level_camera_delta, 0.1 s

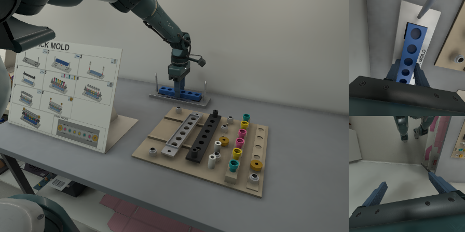R 61 -68 -116, 0 100 0, 8 0 100, 110. L 20 393 797, 0 100 0, -41 0 -91, 36. Base. Camera 425, 0 54 84, 100 0 0

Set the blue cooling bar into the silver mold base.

R500500500 L500499500500500500490
